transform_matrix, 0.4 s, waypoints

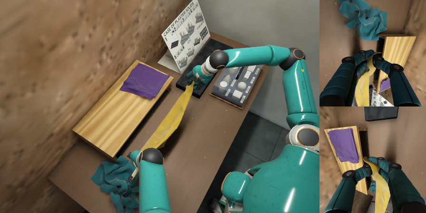R 525 -316 278, 41 5 -91, -91 -1 -41, 0, tips 0 4 139, 12 -1 145, -12 5 148. L 520 127 275, 41 -3 -91, 91 2 41, 0, tips 0 1 144, 12 -4 147, -12 -4 148. Base. Camera 278 268 1121, 31 -41 -86, -83 -55 -4
right matrix: 0.034 -0.911 0.411 0.525 -0.999 -0.013 0.053 -0.316 -0.043 -0.412 -0.910 0.278; gripper: 0.000; thumb: 0.000 0.004 0.139; index: 0.012 -0.001 0.145; middle: -0.012 0.005 0.148
left matrix: -0.003 0.911 0.411 0.520 0.999 0.018 -0.032 0.127 -0.036 0.411 -0.911 0.275; gripper: 0.000; thumb: 0.000 0.001 0.144; index: 0.012 -0.004 0.147; middle: -0.012 -0.004 0.148
base: 0.000 0.000 0.000

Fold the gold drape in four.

right matrix: 0.031 -0.902 0.430 0.510 -0.999 -0.024 0.023 -0.320 -0.011 -0.431 -0.902 0.215; thumb: 0.000 0.016 0.132; index: 0.012 -0.016 0.136; middle: -0.012 -0.018 0.136
left matrix: -0.015 0.903 0.429 0.507 1.000 0.018 -0.004 0.122 -0.012 0.429 -0.903 0.212; thumb: 0.000 -0.021 0.129; index: 0.012 0.016 0.136; middle: -0.012 0.018 0.136
